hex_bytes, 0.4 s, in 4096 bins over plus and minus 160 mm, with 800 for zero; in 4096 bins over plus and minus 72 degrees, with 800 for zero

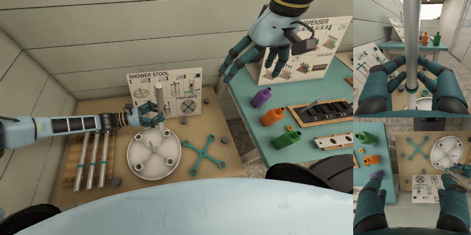R 192 239 281, 0 100 0, -99 0 -15, 112, tips 19 -66 131, 19 66 131, -19 66 131, -19 -66 131. L -74 492 306, 97 7 24, 24 0 -97, 19, tips 19 17 130, 19 -18 131, -19 -18 131, -19 17 131. Base. Camera 751, 0 87 50, 100 0 0

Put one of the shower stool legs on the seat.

8007F780280080080000080080080080080080080080080080080080072383084C7D1820805F6A800800800800800800800800800800800800800800800
